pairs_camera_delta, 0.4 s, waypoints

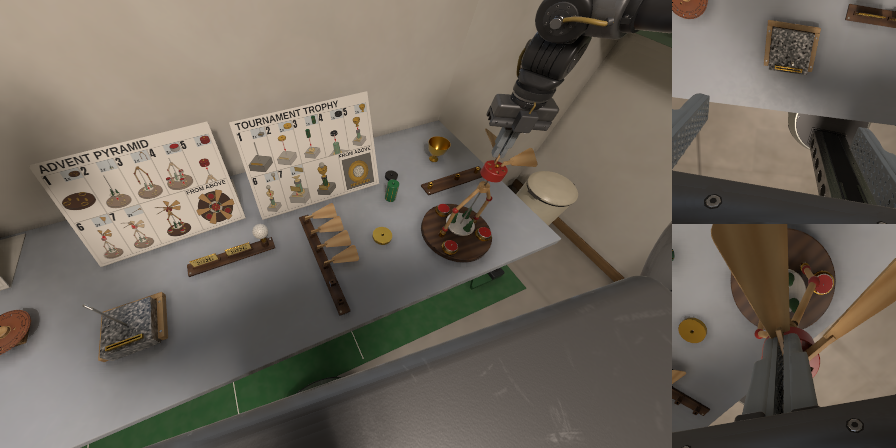R 376 -168 647, 0 62 79, 99 13 -11, 3. L -528 -26 315, 0 58 81, 96 -24 17, 110. Base. Head -17 54. Camera 1490, 0 -58 -81

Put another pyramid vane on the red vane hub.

R: position x=+0 y=+6 z=+8 rotation rx=+0.0 ry=-0.5 rz=+0.2 grip=+15 | L: position x=-1 y=+0 z=+0 | base forward=+0 left=+0 turn_left=-0.1
